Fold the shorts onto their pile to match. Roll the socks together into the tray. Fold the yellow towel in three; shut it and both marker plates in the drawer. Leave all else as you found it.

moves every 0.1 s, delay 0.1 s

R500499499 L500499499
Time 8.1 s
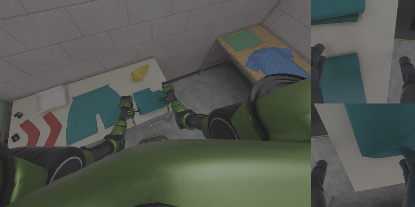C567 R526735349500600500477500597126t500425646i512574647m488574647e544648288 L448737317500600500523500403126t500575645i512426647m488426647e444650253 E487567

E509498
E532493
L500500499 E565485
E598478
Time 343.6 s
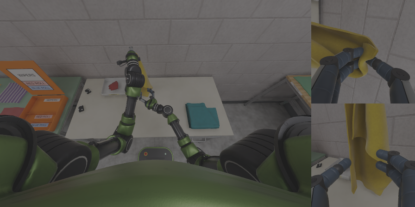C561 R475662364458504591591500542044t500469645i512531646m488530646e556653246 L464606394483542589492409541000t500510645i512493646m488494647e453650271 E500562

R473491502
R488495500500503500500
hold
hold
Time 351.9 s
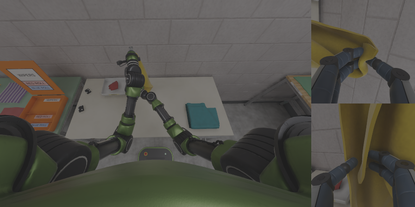C561 R459654390469503595595500531017t500483646i512517647m488517647e540649270 L464606394483542589492409541000t500510645i512493646m488494647e453650270 E500562

Rt500505500i500495500m500495500
Rt500505500i500495500m500495500
Rt500505500i500495500m500495500
Rt500505500i500495500m500495500
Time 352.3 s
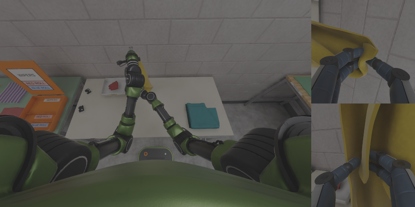C561 R459654390469503595595500531005t500489646i512511647m488511647e540649270 L464606394483542589492409541000t500510645i512493646m488494647e453650270 E500562

Rt500505500i500494500m500495500
Rt500506500i500494500m500494500
Rt500507499i500493499m500494499
Rt500502499i500492499m500492499
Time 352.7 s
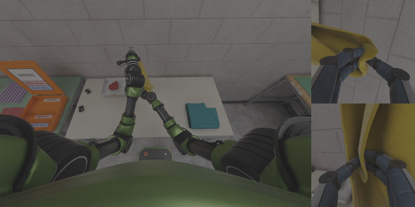C561 R459654390469503595595500531000t500491647i512508648m488508648e540649270 L464606394483542589492409541000t500510645i512493646m488494647e453650270 E500562

Rt500515493i500487494m500489495
Rt500527484i500478488m500479489
Rt500537475i500471482m500472483
Rm500473484
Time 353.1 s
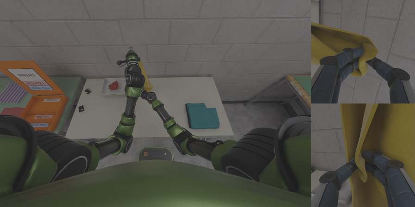C561 R459654390469503595595500531000t500492646i512505647m488505647e540649270 L464606394483542589492409541000t500510645i512493646m488494647e453650270 E500562

hold
Rt500534477
hold
hold
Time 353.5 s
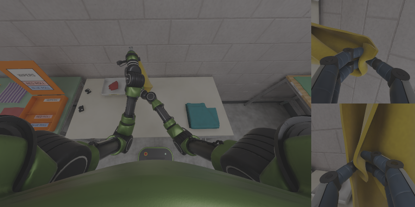C561 R459654390469503595595500531000t500493646i512504647m488505647e540649270 L464606394483542589492409541000t500510645i512493646m488494647e453650270 E500562

hold
hold
hold
hold
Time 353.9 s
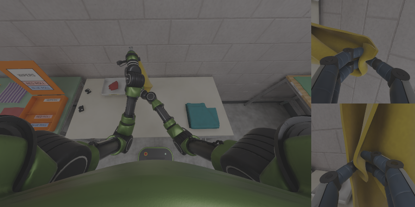C561 R459654390469503595595500531000t500493646i512504647m488505647e540649270 L464606394483542589492409541000t500510645i512493646m488494647e453650270 E500562

hold
hold
hold
hold
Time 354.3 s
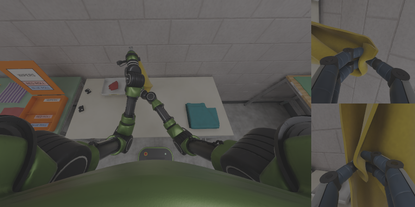C561 R459654390469503595595500531000t500493646i512504647m488505647e540649270 L464606394483542589492409541000t500510645i512493646m488494647e453650270 E500562

hold
hold
hold
hold
E491499
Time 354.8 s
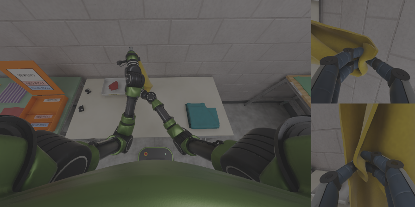C561 R459654390469503595595500531000t500493646i512504647m488505647e540649270 L464606394483542589492409541000t500510645i512493646m488494647e453650270 E500562

E470498
E441495
E409493
E381490
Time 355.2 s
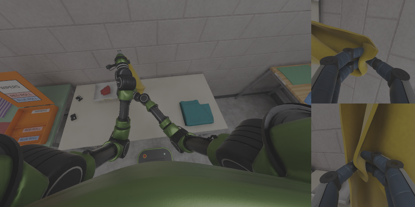C560 R428654378451503587587500549000t500493646i512504647m488505647e532649277 L432607383465542584483409539000t500510645i512493646m488494647e447650260 E488561

E359489
E346487
E341487
E345487
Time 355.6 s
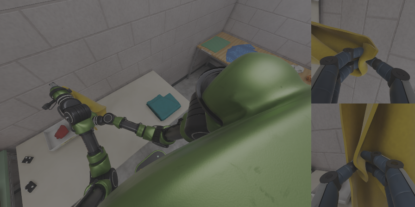C557 R357655307409503541541500591000t500493646i512504647m488505647e501650287 L357608312422542547464409521000t500510645i512493646m488494647e442651222 E452558

E358489
E379490
E408493
E442495
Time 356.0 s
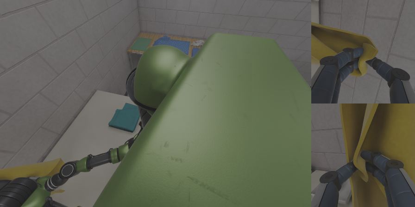C555 R340656219401503486486500599000t500493646i512504647m488505647e473651278 L337608224409542499458409499000t500510645i512493646m488494647e457652192 E420555

hold
hold
hold
hold
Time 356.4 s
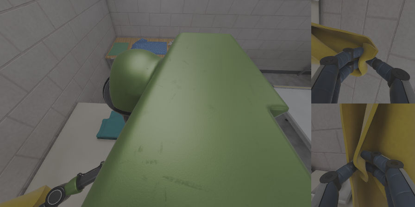C554 R343656202403503476476500597000t500493646i512504647m488505647e468651275 L339608207410542490458409495000t500510645i512493646m488494647e462652188 E414555

hold
hold
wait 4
E509501
E530503
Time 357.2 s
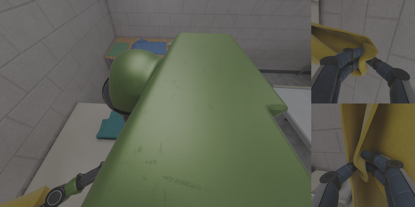C554 R343656203403503476476500597000t500493646i512504647m488505647e468651275 L339608207410542490458409495000t500510645i512493646m488494647e462652188 E414555

E559505
E591507
E619510
E641512
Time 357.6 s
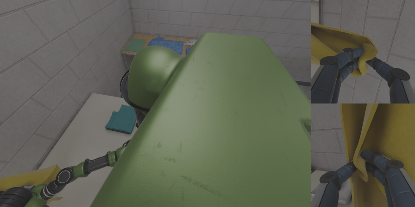C555 R340656246400503503503500600000t500493646i512504647m488505647e481651282 L338608251410542514458409506000t500510645i512493646m488494647e451652200 E429556

E654513
E659513
E655512
E642511
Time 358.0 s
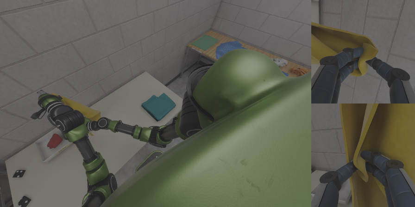C559 R381655342423503563563500577000t500493646i512504647m488505647e515650285 L383607347437542566470409530000t500510645i512493646m488494647e442651238 E467559

E620510
E592508
E558505
hold
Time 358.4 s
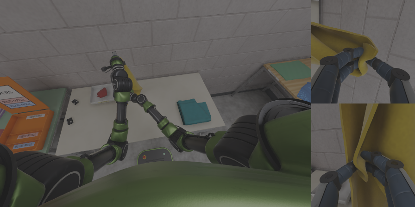C561 R449654387463503593593500537000t500493646i512504647m488505647e538649272 L453606391477542588489409541000t500510645i512493646m488494647e451650267 E496562

hold
hold
hold
hold
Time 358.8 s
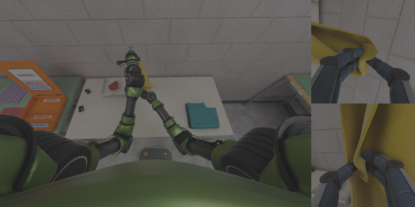C561 R459654390469503595595500531000t500493646i512504647m488505647e540649270 L463606394483542589492409541000t500510645i512493646m488494647e453650270 E500562

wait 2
B497500500
B488500500
B477500500
B467499500
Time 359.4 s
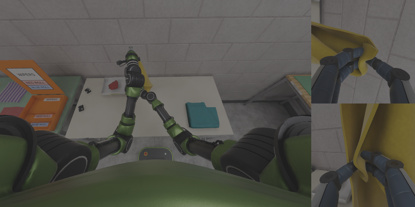C562 R459655389469504595595501531000t500493646i512504647m488505647e541649267 L463607393483543589492410542000t500510645i512493646m488494647e453650267 E500562

B457499500
B448500501
B442500501
B438500500
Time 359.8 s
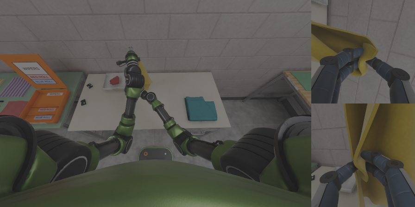C561 R459654389469503595595500531000t500493646i512504647m488505647e540649269 L463606393483542589492409541000t500510645i512493646m488494647e453650270 E500562

B434500500
B433500500
B433499500
B435500501
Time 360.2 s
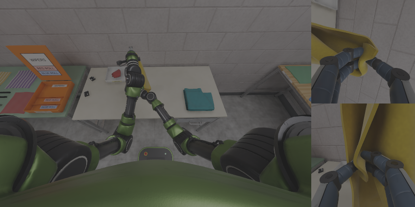C561 R459654390469503595595500531000t500493646i512504647m488505647e541649270 L464606394483542589492409541000t500510645i512493646m488494647e453650270 E500562

B439500501
B445500500
B452499500
B461500500
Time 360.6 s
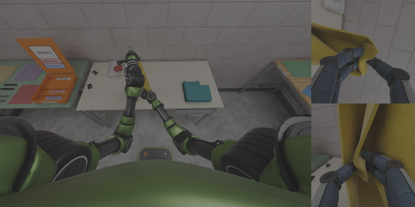C561 R459654391469503595595500531000t500493646i512504647m488505647e540649272 L464606395483542589492409541000t500510645i512493646m488494647e453650272 E500562

B471500500
B481500500
hold
hold
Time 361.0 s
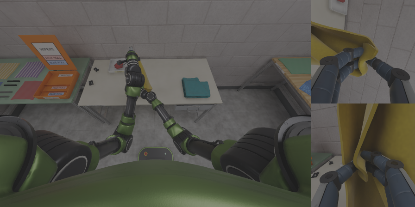C561 R459653391469503595595500531000t500493646i512504647m488505647e540649272 L463606395483542589492409541000t500510645i512493646m488494647e453650272 E500562

hold
hold
hold
hold
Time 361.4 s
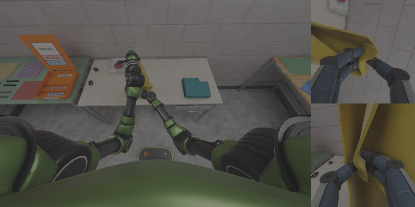C562 R459654390469504595595501531000t500493646i512504647m488505647e540649269 L463607394483543589492409542000t500510645i512493646m488494647e453650269 E500562

hold
hold
hold
hold
